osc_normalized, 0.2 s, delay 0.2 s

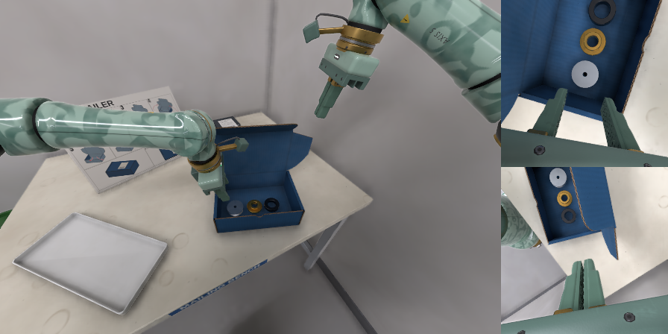R 554 -168 329, 5 18 -98, 99 8 7, 2. L 486 72 133, 17 -18 -97, -98 -14 -15, 44. Base. Head 0 42. Camera 177 -1 494, 74 0 -67, 0 -100 0

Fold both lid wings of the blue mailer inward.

[0.150, -0.131, -0.280, 0.016, 0.036, 0.014, 0.19, 0.094, 0.291, 0.103, -0.009, 0.062, -0.012, 0.20, 0.000, 0.000, 0.000, 0.000, 0.000]
